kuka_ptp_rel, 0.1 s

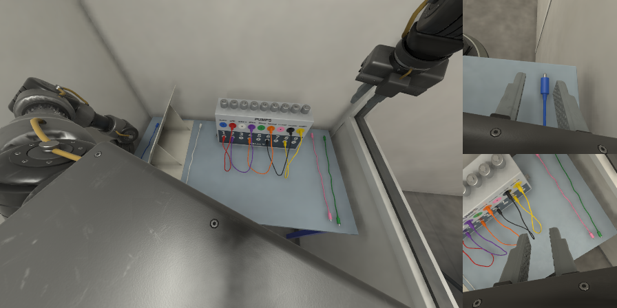R joints 133 15 -112 105 -69 17 0, 547 -110 1352, 34 0 -94, 0 -100 0, 25. L joints 58 74 -124 84 -67 15 111, 75 589 915, -70 -16 -70, -24 97 1, 36. Torso joints 928. Base. Head 28 58. Camera 112 33 1609, 46 25 -85, 47 -88 0

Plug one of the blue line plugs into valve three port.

R: PTP_REL {A1 -0.03, A2 -0.01, A3 -0.03, A4 -0.09, A5 0.01, A6 0.01, A7 -0.08}
L: PTP_REL {A1 -1.60, A2 -0.78, A3 0.15, A4 -3.26, A5 0.90, A6 3.03, A7 -1.02}
